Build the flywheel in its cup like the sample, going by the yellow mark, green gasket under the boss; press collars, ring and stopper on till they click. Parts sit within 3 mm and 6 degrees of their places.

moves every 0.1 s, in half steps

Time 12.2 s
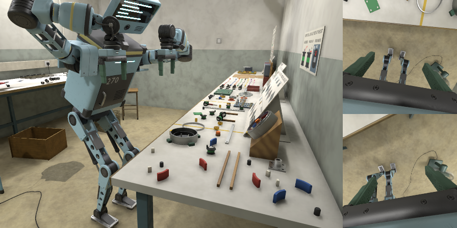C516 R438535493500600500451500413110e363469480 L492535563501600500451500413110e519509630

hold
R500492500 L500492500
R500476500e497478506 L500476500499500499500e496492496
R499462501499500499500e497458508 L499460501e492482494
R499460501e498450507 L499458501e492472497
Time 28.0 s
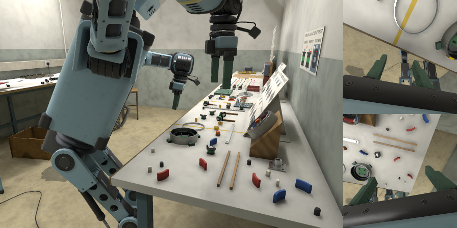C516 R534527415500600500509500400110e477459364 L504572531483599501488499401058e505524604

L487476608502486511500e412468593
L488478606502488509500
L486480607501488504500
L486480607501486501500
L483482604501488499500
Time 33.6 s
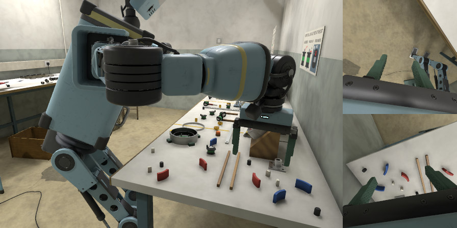C516 R555567381500600503411498546110e484512348 L488557608500600500521500402058e414506629

R510502502493508501500e512494505
R507498502494504500500e508498503
R504498502497502500500
hold
R501500499
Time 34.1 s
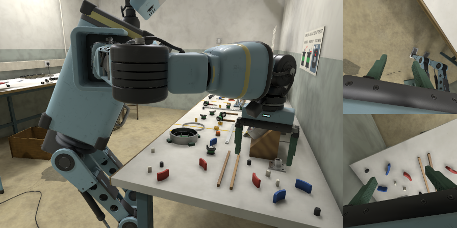C516 R556567381500600500413500549110e486511349 L488557608500600500521500402058e414507629

hold
hold
R501502501500500500460
R509504513500500500460
R523508528500500500460
R543514550500500500471
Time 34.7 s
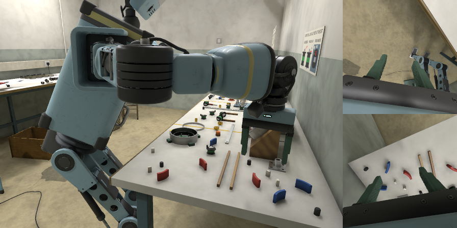C516 R559568384500600500413500549077e489511350 L488557608500600500521500402058e414506629

R559520568e572502540
R565522578499500499500
R569522583
R568524584
R568524584
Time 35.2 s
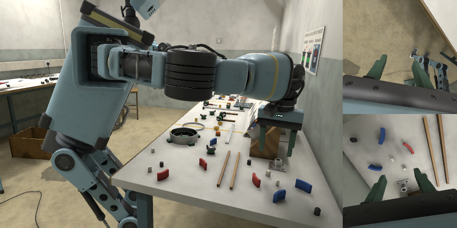C516 R574573403500600500413500549063e510514365 L488557608500600500521500402058e414507629

R565528578
R562532571500500497500e559510574
R543530550
R525524528
R509514510
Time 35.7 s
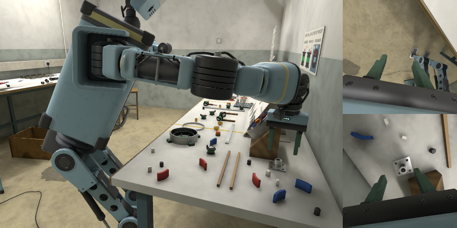C516 R589581422500600500413500549063e524517381 L488557608500600500521500402058e414507629

R501506501
hold
hold
R496496501506498497500
R491494505515496492500
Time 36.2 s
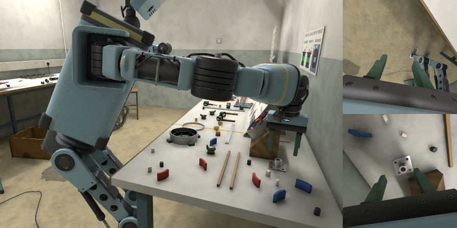C516 R589582422501600501413500549063e523518381 L488557608500600500521500402058e414507629

R491502508531492483500
R495510512544490477500
R498512510539492481500
R501510507526494487500
R501506504513496494500
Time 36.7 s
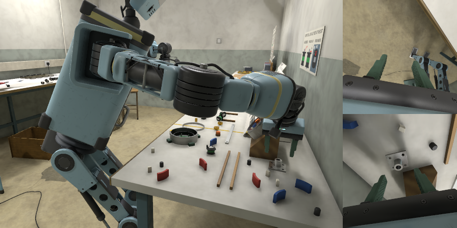C516 R588584425515594531410500543063e513523369 L488557608500600500521500402058e414507629

hold
hold
hold
R501514499
R501528499
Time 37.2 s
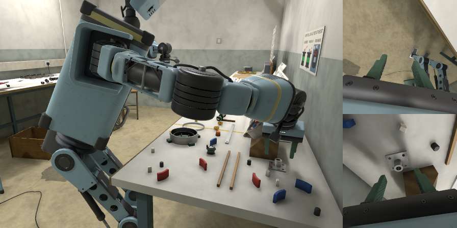C516 R588585425516593533409500542063e513524369 L488557608500600500521500402058e414507629

R500542500503502500500
R500548500
R500540500500500500500
R500526500
hold
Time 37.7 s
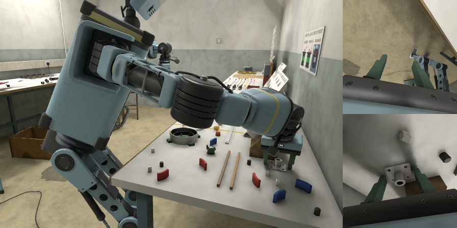C516 R588595425516593534410500543063e513528370 L488557608500600500521500402058e414507629

R500504500
hold
hold
R500504500500500500467
hold
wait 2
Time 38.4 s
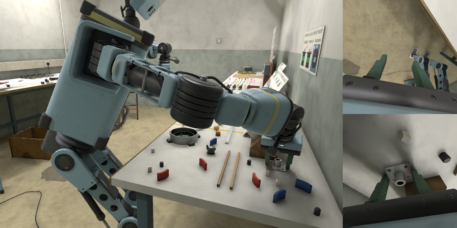C516 R588595425516593534410499543051e513528370 L488557608500600500521500402058e414507629

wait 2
R500496500
R500482500e499486496
R499468501e499478493
R493460504500498500500
R471462510499486501500
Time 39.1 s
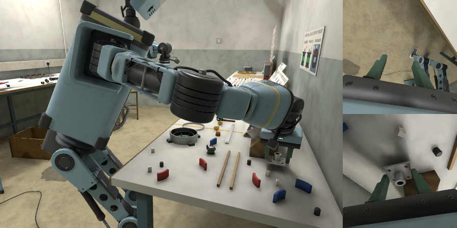C516 R587589426515593534409500541051e512525369 L488557608500600500521500402058e414507629

R443464517497470500500
R421466520496462501500
R410466525497456503500
R409472534497454503500
R411478545499450501500
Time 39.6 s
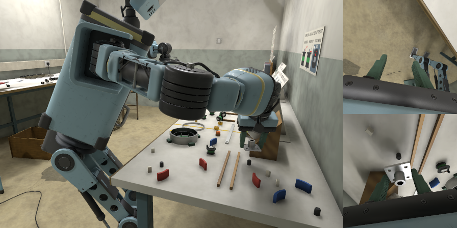C516 R564580432502594534400501504051e506522362 L488557608500600500521500402058e414507629

R418486555500450503500e504492502
R423494567501450501500e515498513
R426500573501452501500e523504522
R428502573501452501500e528508528
R428502573501452501500e532510533
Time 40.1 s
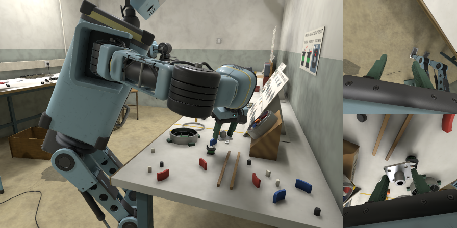C516 R544579451486594531409500458051e510522366 L488557608500600500521500402058e414506629

R427498574501454501500e535510539
R427498571503454503500e537510544
R427498569503452503500e540510550
R427500569501450501500e542512559
R430502569501452501500e542512567
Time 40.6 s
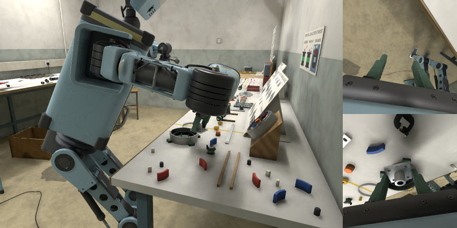C516 R524579470472593523437500422051e521525379 L488557608500600500521500402058e414507629

R431506567501454501500
R434510565501456501500
R448514553501464501500
R469518531500478500500
R485516513500490500500
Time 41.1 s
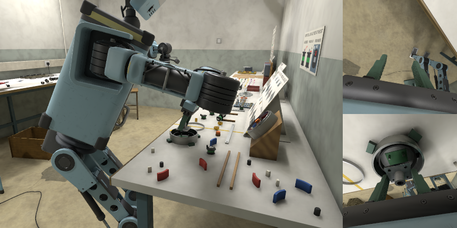C516 R510583483465593513465500406051e529529397 L488557608500600500521500402058e414507629

hold
hold
hold
R503506497
R506514495
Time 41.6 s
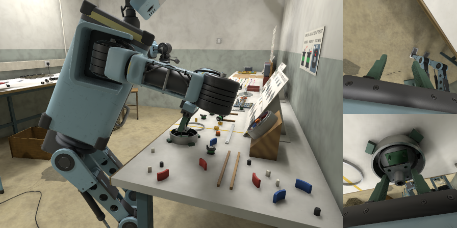C516 R510584483465593513465500406051e529530398 L488557608500600500521500402058e414507629

R506522495
R503526497
R501530499
R500530500
R500522500
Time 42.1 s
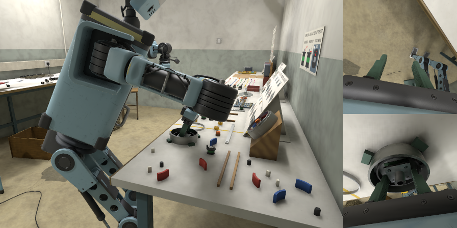C516 R511592482465593513465500406051e528534398 L488557608500600500521500402058e414507629

R500516500
hold
hold
hold
R500502500500500500514
R500502500500500500507
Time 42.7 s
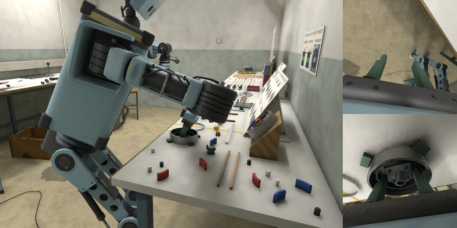C516 R511594482465593513465500406063e527535398 L488557608500600500521500402058e414507629

hold
hold
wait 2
R500492500
R500480500e506484500
R500466500e507476499
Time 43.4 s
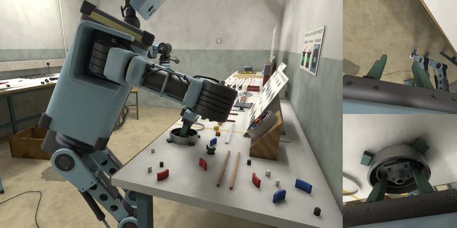C516 R511592482465593513465500406058e528534398 L488557608500600500521500402058e414507629

R500456500
R506452497500494500500
R517454492499482496500
R531464483496466490500
R542476475495450486500
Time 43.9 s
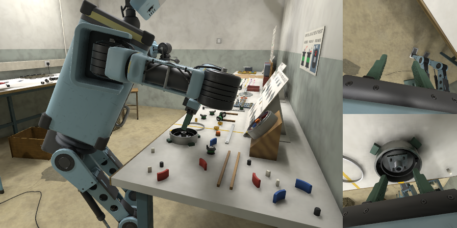C516 R514580480468594508478500402058e530526398 L488557608500600500521500402058e414507629

R547486474498442483500
R549494474501442483500
R548498476501442483500e503476500
R548500476502440482500e502478496
R548502478505440482500e498484489
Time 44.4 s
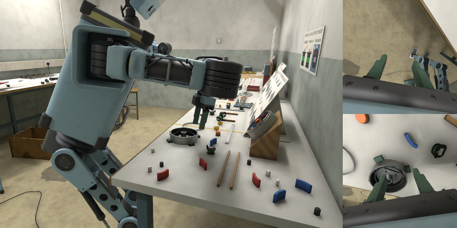C516 R526578474482598495528500404058e531520399 L488557608500600500521500402058e414506629

R548506478508442485500e494492481
R549510480509442486500e491494475
R546520480509444486500
R535524485509456489500
R519526491506472495500
